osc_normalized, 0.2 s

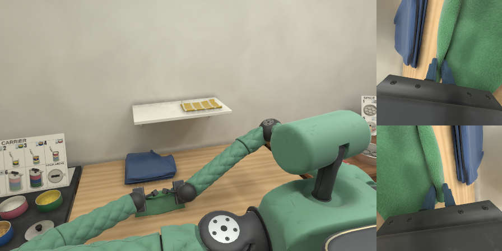R 658 321 29, 77 24 -59, 60 5 80, 20. L 645 482 28, 80 -12 -60, -60 -5 -80, 13. Base. Camera -326 397 850, 90 -15 -41, -17 -98 -2

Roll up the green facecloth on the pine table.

[-0.011, -0.002, -0.003, -0.008, 0.148, -0.002, 0.55, -0.016, -0.001, -0.007, -0.001, 0.149, 0.000, 0.55, 0.000, 0.000, 0.000]
